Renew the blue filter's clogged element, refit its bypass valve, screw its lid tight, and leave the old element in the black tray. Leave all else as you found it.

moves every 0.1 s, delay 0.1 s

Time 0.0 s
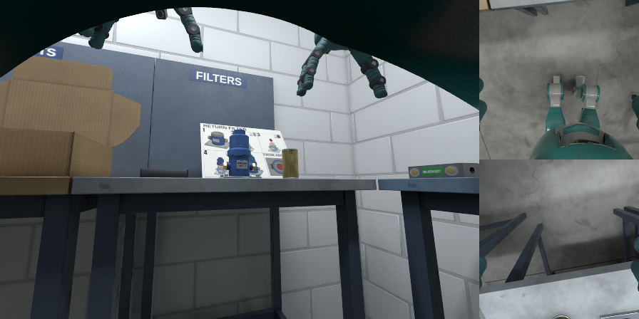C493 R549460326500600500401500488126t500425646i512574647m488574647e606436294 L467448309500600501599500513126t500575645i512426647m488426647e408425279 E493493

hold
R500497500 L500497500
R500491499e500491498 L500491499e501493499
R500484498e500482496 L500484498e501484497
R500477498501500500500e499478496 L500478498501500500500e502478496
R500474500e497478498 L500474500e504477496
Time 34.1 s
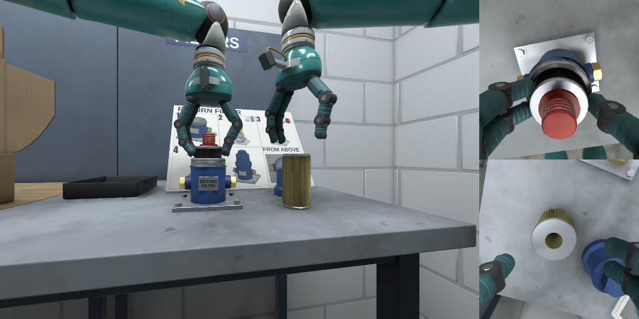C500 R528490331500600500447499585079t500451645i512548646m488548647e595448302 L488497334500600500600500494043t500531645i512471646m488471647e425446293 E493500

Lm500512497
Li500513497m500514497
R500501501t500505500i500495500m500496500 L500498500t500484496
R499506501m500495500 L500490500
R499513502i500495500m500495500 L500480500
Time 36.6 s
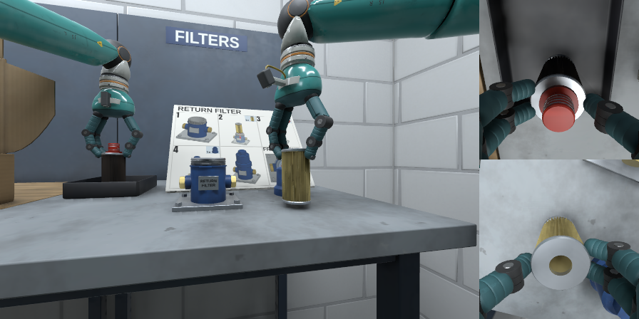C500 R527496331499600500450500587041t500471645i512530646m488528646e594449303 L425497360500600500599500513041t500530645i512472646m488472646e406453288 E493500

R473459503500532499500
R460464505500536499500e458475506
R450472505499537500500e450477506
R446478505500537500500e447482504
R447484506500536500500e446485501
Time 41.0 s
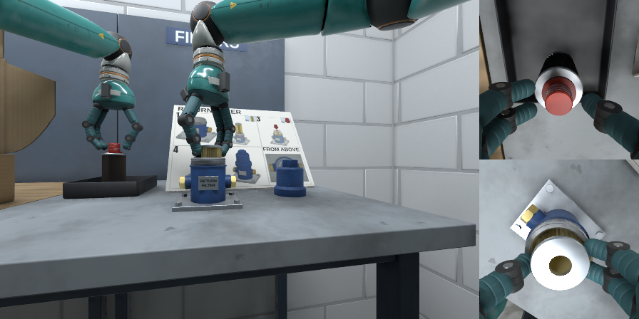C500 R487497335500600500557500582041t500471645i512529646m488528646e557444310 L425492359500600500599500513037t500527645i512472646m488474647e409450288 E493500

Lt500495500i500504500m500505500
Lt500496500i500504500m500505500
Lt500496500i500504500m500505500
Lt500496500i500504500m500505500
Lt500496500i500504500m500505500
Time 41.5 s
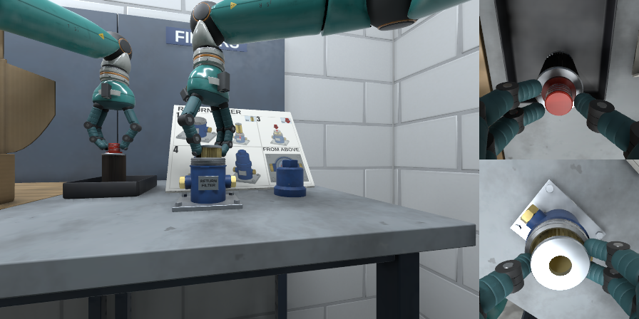C500 R487497335500600500557500582041t500471645i512529646m488528646e557444310 L425492359500600500599500513024t500521645i512478646m488481647e409450288 E493500

Lt500496500i500504500m500505500
Lt500496500i500504500m500505500
Lt500501500i500504500m500502500
Lt500501500i500504501m500500499
Li500504501
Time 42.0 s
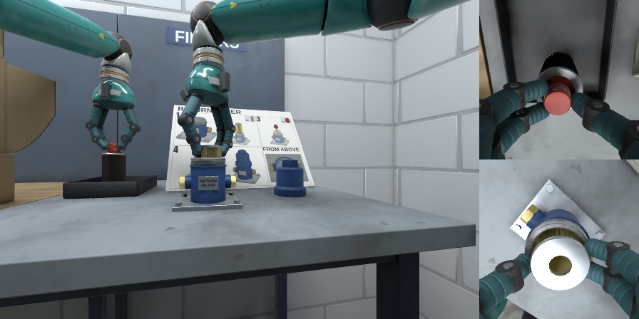C500 R487497335500600500557500582041t500471645i512529646m488528646e557444310 L425492359500600500599500513019t500519646i512483647m488485647e409450288 E493500

Li500502500
Lt500493498i500503498m500505499
Lt500488496i500507497m500509498
Lt500492497i500504498m500506499
Lt500492497i500506498m500506498
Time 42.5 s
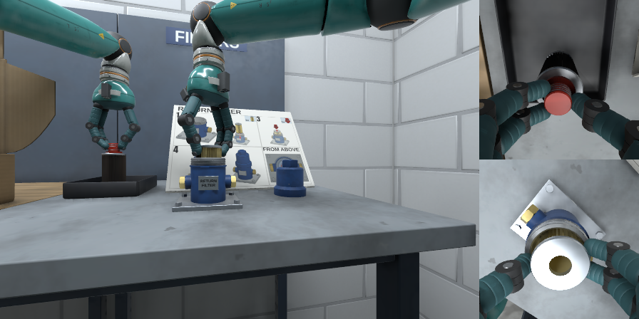C500 R487497335500600500557500582041t500471645i512529646m488528646e557444310 L425492359500600500599500513015t500517645i512484646m488486646e409450288 E493500

Lt500491496i500507497m500508497
Lt500490496i500508497
Li500509497m500509497
Li500508497
Rt500512497i500490498m500491498 L500499500
Rt500504499i500496499m500497499 L500491500
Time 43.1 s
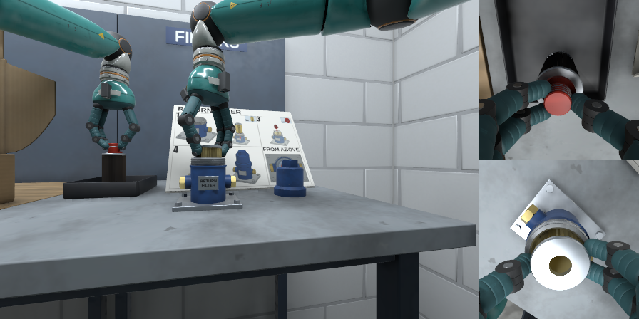C500 R487497335500600500557500582041t500471645i512529646m488528646e557444310 L425492359500600500599500513015t500517645i512485646m488486646e409450288 E493500

Rt500499500i500501500m500501500 L500483501
Rt500498500i500502500m500502500 L500487501
Rt500498500i500504500m500504500
Rt500497500i500505500m500505500 L500500500
R500499500t500492500i500508500m500509500 L503498499
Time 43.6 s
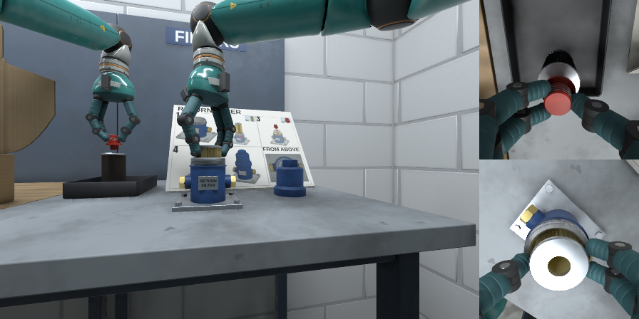C500 R487497335500600500557500582046t500467645i512531646m488530646e557444310 L425487359500600500599500513015t500517645i512485646m488486646e411448288 E493500

R500490500t500491500i500506500 L516491493500501500500
R503481501500498500500t500495500i500503500m500504500 L531486487500503500500
R516479507500486500500t500491500i500509500m500509500 L544489482500505500500e501488495
R532484516500474500500t500487500i500515500m500515500 L553496479500505500500
R544493523500467500500t500488500 L557501478500505500500
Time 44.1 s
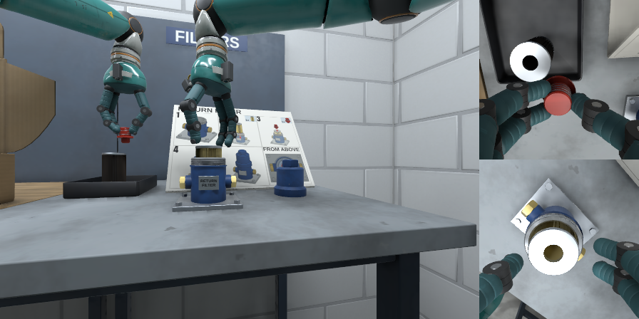C500 R492490338500600500545500589069t500456645i512542647m488541647e561442309 L441483353500600500600500508015t500517645i512485646m488486646e411444287 E493500

R549501526501464500500 L558502478500505500500t500488496i500509497m500510496
R551505526501463500500e536508498 L557502477500505500500t500490497i500508498m500509497
R551505525500463500500 L556501477500505499500
R549505524500464500500 L555501478500504499500i500508497
R545506523501467499500 L552502479499504500500
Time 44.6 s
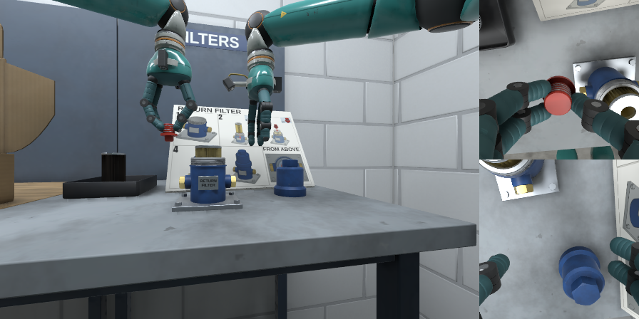C500 R519491351499600500480500598089t500446645i512553646m488552646e579447308 L472484340500600501600500498015t500518645i512485647m488487646e420442290 E493500

R535505518501474499500 L541501484499504500500
R524503512500481500500 L528501489
R511501506500490500500 L513500494500501499500
R503500502
hold
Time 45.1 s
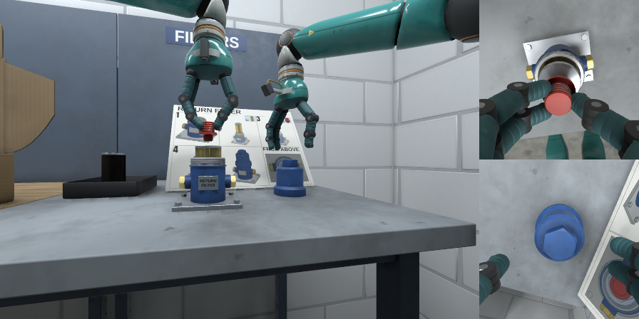C500 R533492358499600500446500584089t500446645i512553646m488552646e585450307 L488484334500600500600500494015t500518645i512485646m488487646e427441291 E493500

hold
hold
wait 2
R499500499
hold
hold
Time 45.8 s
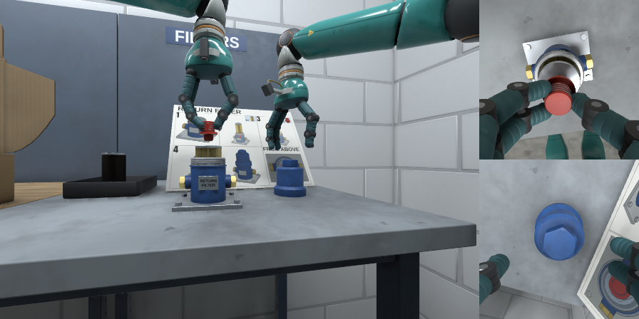C500 R533492358500600500446500584089t500446645i512553646m488552646e585450307 L488484334500600500600500494015t500518645i512485646m488487646e427441291 E493500

hold
R500511500t500507500i500495500m500495500 L501503501
R500523500 L501507501
R501531501i500495500m500495500 L501509501
R500533501t500501500i500498500m500498500 L500510500
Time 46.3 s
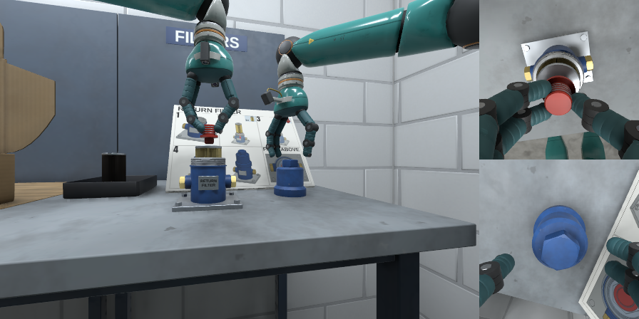C500 R533501358500600500447500585079t500452645i512548646m488548646e586454308 L488487334500600500600500494015t500518645i512485646m488487646e427442292 E493500

R500531501t500506500i500495500m500495500e503510502 L500510500
R500525500t500497500i500499500m500499500 L499509500
R500513500t500504500i500493500m500493500 L500505500
R500504500t500498500i500501500m500501500
R499500500i500501500m500501500 Lt500488495i500508497m500510496
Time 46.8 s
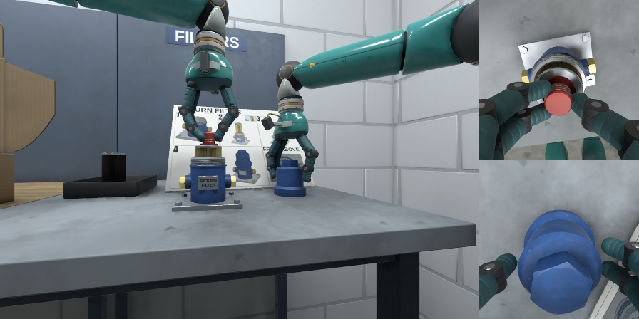C500 R533511358500600500447500584074t500454645i512545646m488545646e588457308 L488490334500600500600500494015t500518645i512485646m488487646e426444292 E493500

Rt500502500i500496500m500496500 Lt500486494i500510496m500511495
Rt500505500 Lt500485494i500511496m500513495
hold
Rt500505500i500495500m500495500
Rt500505500i500495500m500495500
Rt500505500i500495500m500495500
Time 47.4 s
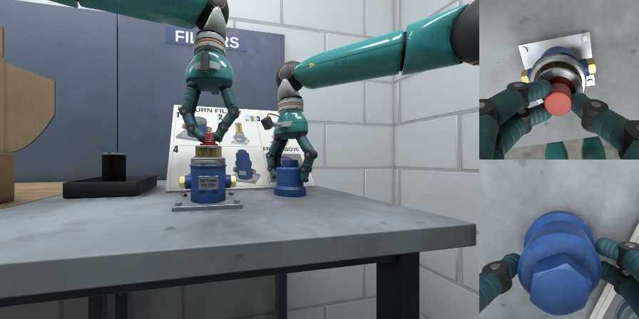C500 R533511358500600500446500584062t500459646i512539646m488539646e588457308 L488490334500600500600500494014t500517645i512485646m488487646e426444292 E493500

Rt500499500i500499500m500499500
Rt500506499i500496499m500496499
Rt500513498i500491499m500491499
Rt500518497i500487498m500487498
hold
Rt500518497i500486498m500486498
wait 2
Lt500493497i500506498m500506497
Lt500501500i500501500m500501500
Lt500501500i500498500m500499500
Lt500502500i500497500m500497500
Lt500503500i500496500m500496500
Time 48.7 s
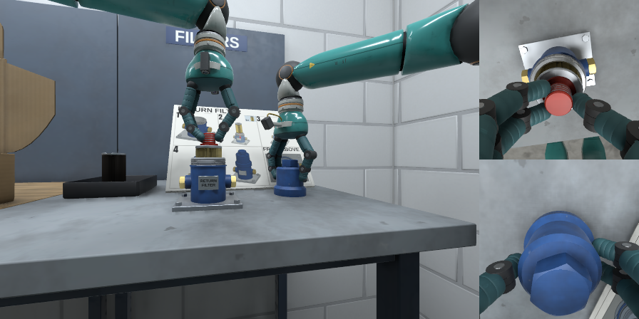C500 R533511358500600500446500584057t500462645i512536646m488537646e588457308 L488490334500600500600500494018t500519645i512483646m488485646e426444292 E493500

Lt500508500i500491500m500490500
Lt500512500i500487500m500484500
Lm500487500
hold
hold
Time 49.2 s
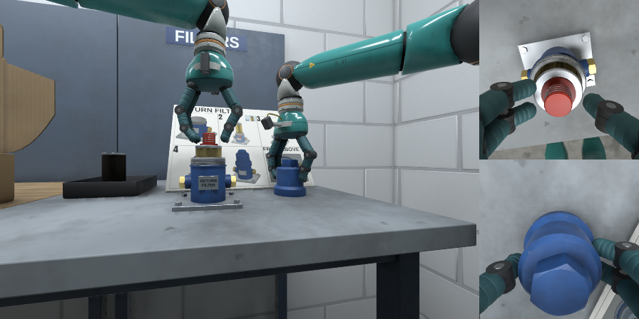C500 R533511358500600500446500584057t500462645i512536646m488537646e588457308 L488490334500600500600500494044t500532645i512470646m488470646e426444292 E493500

R500497500
R500491500
R499478499500498500500
R497461498500493500500
R489450494500490500500 L500494500
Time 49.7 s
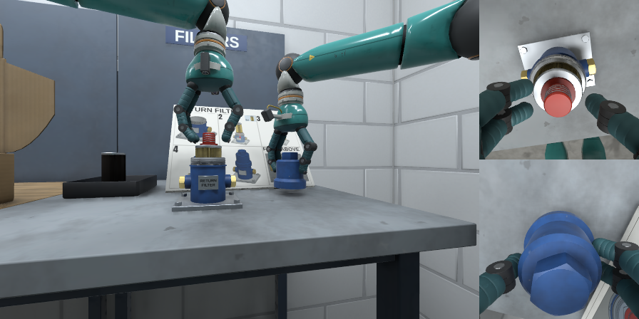C500 R532505358500600500444500583057t500462645i512536646m488537646e587456308 L488490334500600500600500494046t500532645i512469646m488469646e426444292 E493500

R478448488500488500500 L500484500
R466455482500487499500 L492477496500499500500e496486493
R457466477500487499500 L478476488500497500500
R451473474500487500500 L464481482500496500500
R449478473500487500500e465485499 L456489478500496500500
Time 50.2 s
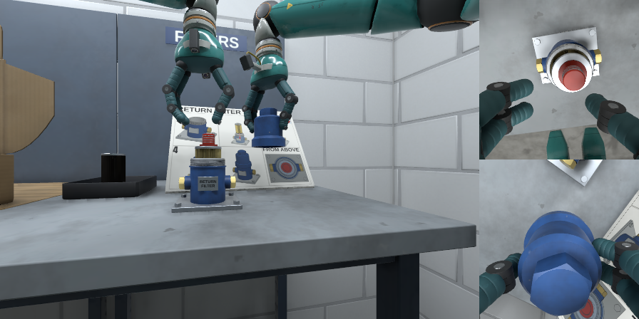C500 R513480348500600500425500566057t500462645i512536646m488537646e572444308 L480480330500600500600500497046t500532645i512469646m488469646e419438288 E493500

R449480473500488500500e462485498 L452493476499495500500
R450482473500488500500e461489497 L451495475499495500500
R457489477500490500500e467492496 L452496475500495500500
R470501485500492500500 L452497475499495500500
R484506492500495501500 L453496476499495500500
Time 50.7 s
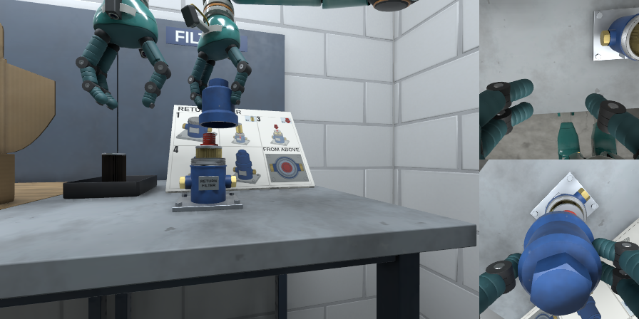C500 R489474335500600500413500549057t500462645i512536646m488537646e554439307 L453477316500600500600500507046t500532645i512469646m488469646e395439273 E493500

R494504497 L455497478499496500500
L463497481500497500500
L473498486500497501500e483500477
L484498492
L494499497499499500500
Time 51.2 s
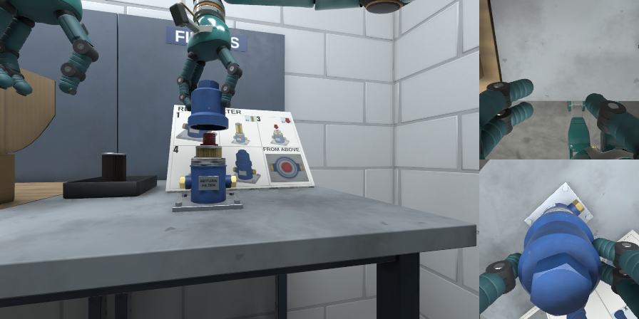C500 R487475335500600500412500548057t500462645i512536646m488537646e553439307 L435475308500600501599500513046t500532645i512469646m488469646e382440259 E493500

hold
L500500500
hold
R500505500500499500500t500527493i500479496m500478496
R500515500500496500500t500537487i500471492m500471492
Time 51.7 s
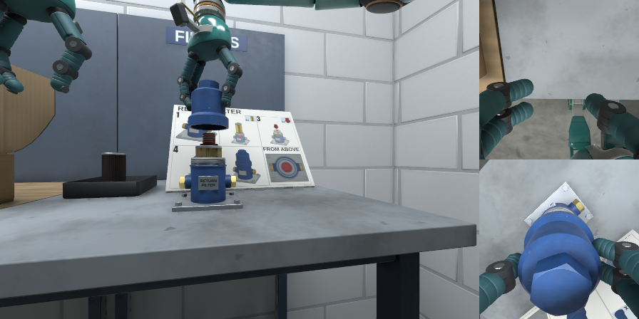C500 R487476335500600500412500547057t500462645i512536646m488536646e553440307 L435475307500600500599500513046t500532645i512469646m488469646e382440259 E493500

R500521500500494500500i500471492m500470492
R500520500500493500500t500538486i500470492m500470492
R500517500500494500500
R499515500500494500500e501516506
R500514500500496500500e501520507
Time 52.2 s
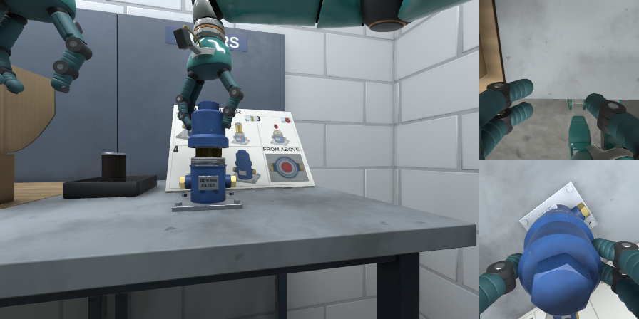C500 R487486335500600500407500537056t500463645i512536646m488536646e555446310 L435475307500600500599500513046t500532645i512469646m488469646e382440259 E493500

R500511500e501515505
R500509500
R500508499
R500507500
hold
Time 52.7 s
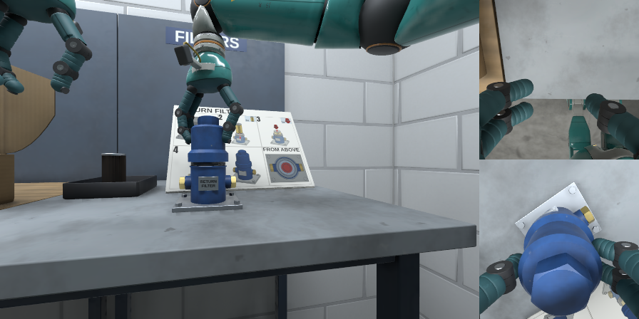C500 R487492335500600500407500536056t500463645i512536646m488536646e556452312 L435476307500600500599500513046t500532645i512469646m488469646e382440259 E493500

hold
R500501500500517499500
R500501500500535499500
R500501500499548500500
R500501500499555500500
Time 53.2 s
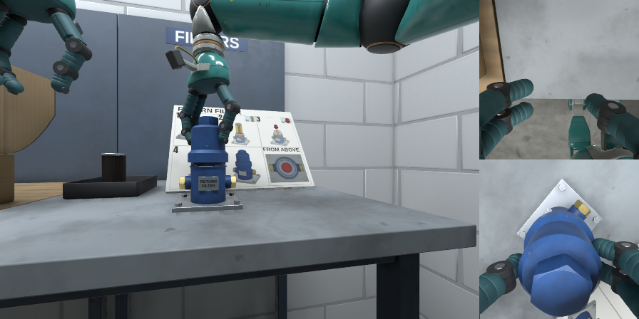C500 R487492335500600500431500573056t500463645i512536646m488536646e556451312 L435476307500600500599500513046t500532645i512469646m488469646e382440259 E493500

R500501500499558500500
R500501500499559500500e501491497
R501501500499559500500
R501501500499559500500
R501501500499559500500
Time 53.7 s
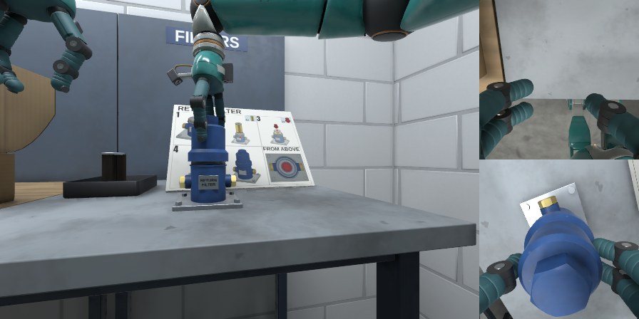C500 R487491335499600501534499594056t500463645i512536646m488536646e557446311 L435475307500600500599500513046t500532645i512469646m488469646e382440259 E493500

R501501500499559500500
R501501500498559500500
R501501500498559500500e500492497
R501501499499558500500
R501501499499558501500
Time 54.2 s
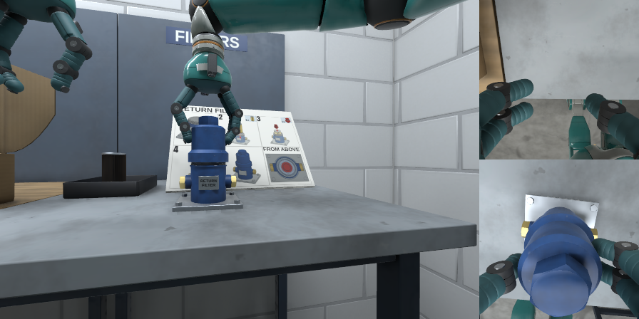C500 R487492335501600500597499523056t500463645i512536646m488536646e556444309 L435475307500600500599500513046t500532645i512469646m488469646e382440259 E493500

R501501499499559501500
R501501499499559501500
R501501499500559501500e502489495
R501501499500559501500
R500500499500559501500
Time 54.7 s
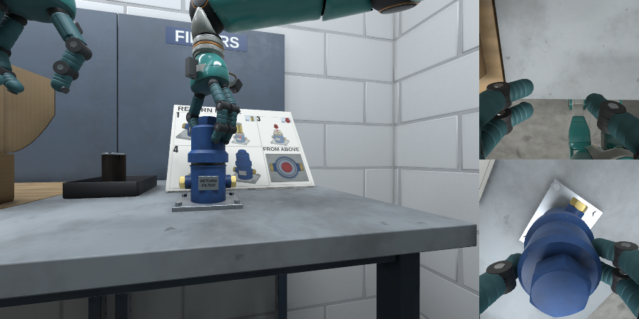C500 R487491335500600500555500416056t500463645i512535646m488536646e556438307 L435475307500600500599500513046t500532645i512469646m488469646e382440259 E493500

R500500499500559501500
R500501499500559501500
R500500499500558500500e499489494
R500500499500558500500
R500500499500559500500
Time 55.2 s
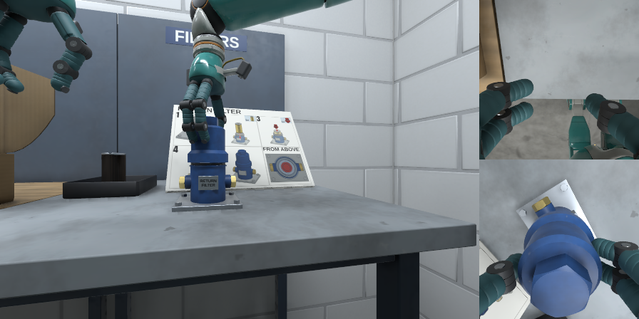C500 R487492335500600499450500413056t500463645i512536646m488536646e555433304 L435475307500600500599500513046t500532645i512469646m488469646e382440259 E493500

R500500499500559500500
R499500499500559500500e495486491
R499500499500559500500
R500500500500556500500
R500500500500543499500
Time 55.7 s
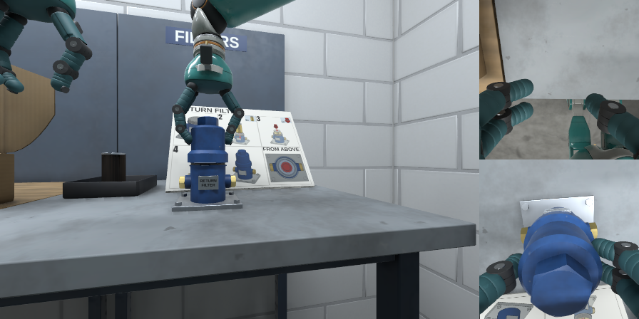C500 R487491335499600500400499495056t500463645i512536646m488536646e554428301 L435475307500600500599500513046t500532645i512469646m488469646e382440259 E493500

R499501499500530499500e490485488
R499501499500524499500e480473476
R500501500500518500500e477473473
R500501500500509500500
hold
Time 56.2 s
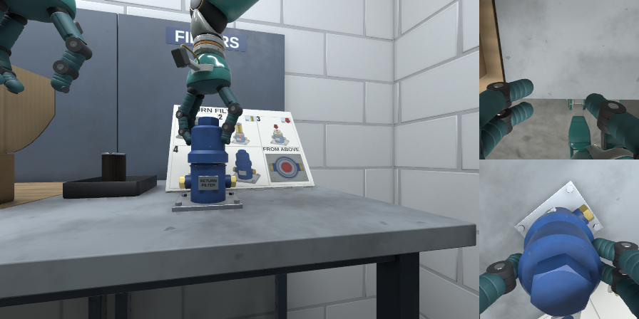C500 R487491335499600500410499544056t500463645i512536646m488536646e546417291 L435475307500600500599500513046t500532645i512469646m488469646e382440259 E493500

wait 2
Rt500522495i500483497m500482497
Rt500502500i500498500m500498500
Rt500499500i500501500m500501500
Rt500498500i500502500m500502500
Rt500497500i500503500m500503500
Rt500497500i500503500m500503500
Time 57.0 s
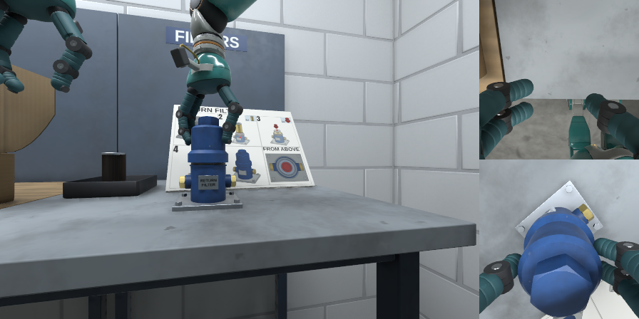C500 R487492335500600500410500544062t500460645i512539646m488539646e546417291 L435475307500600500599500513046t500532645i512469646m488469646e382440259 E493500

Rm500503500
Ri500502500m500502500
R500500500500492500500m500501500
R500500500500476500500e508508509
R500500500500461500500
R500500501500450500500e513516516
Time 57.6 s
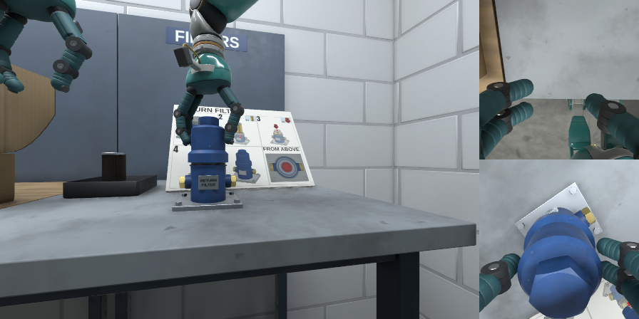C500 R487492335500600500402500521067t500458645i512541646m488541646e548420294 L435475307500600500599500513046t500532645i512469646m488469646e382440259 E493500

R500499500501444500500
R500500501501442500500
R500500500500441500500
R500500500500441500500
R500500500500442500500
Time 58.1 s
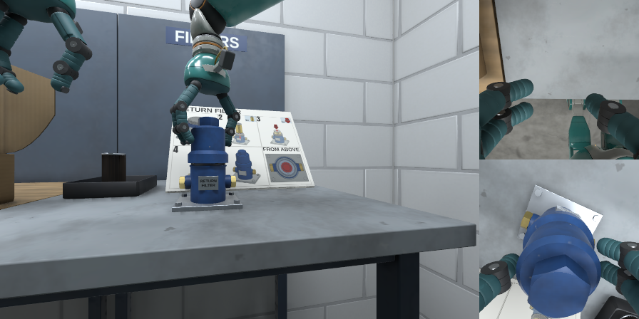C500 R487492335500600500434500425067t500457645i512541646m488541646e553428301 L435475307500600500599500513046t500532645i512469646m488469646e382440259 E493500

R500500500500442500500
R500500500501441500500
R500500500501441500500
R500500500500441500500
R500500500500441500500e501509505
